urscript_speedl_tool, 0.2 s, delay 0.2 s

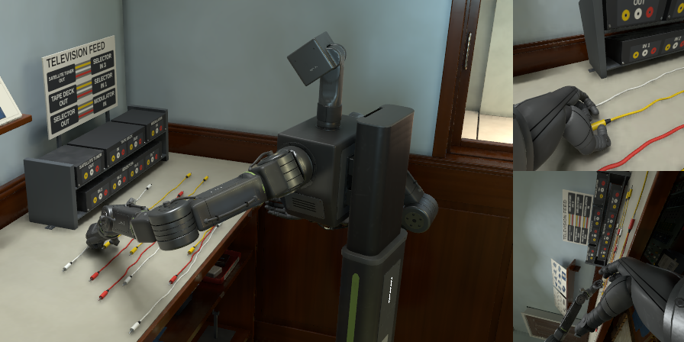R 105 829 1918, -48 -50 -72, -87 18 46, 81, tips 13 -11 103, 18 89 104, 4 90 105, -10 90 102, -23 87 86. L -392 884 1711, 17 84 52, 95 0 -31, 10, tips 14 -23 91, 14 -55 91, 5 -37 62, -8 -33 55, -18 -32 50. Base. Camera 892, 1 36 93, 100 -3 0

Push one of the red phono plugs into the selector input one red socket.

speedl(in_tool([0.001, -0.001, -0.002, 0.00, 0.00, 0.00]), a=5) # right
rq_move(0) # right
set_thumb([0.000, 0.000, 0.000]) # right
set_index([0.000, 0.000, 0.000]) # right
set_middle([0.000, 0.000, 0.000]) # right
set_ring([0.000, 0.000, 0.000]) # right
set_little([0.000, 0.000, 0.000]) # right
speedl(in_tool([-0.002, 0.003, 0.000, 0.00, 0.00, 0.00]), a=5) # left
rq_move(223) # left
set_thumb([0.000, 0.000, 0.000]) # left
set_index([0.000, 0.000, 0.000]) # left
set_middle([0.000, 0.000, 0.000]) # left
set_ring([0.000, 0.000, 0.000]) # left
set_little([0.000, 0.000, 0.000]) # left
set_base([0.000, 0.000, 0.00])
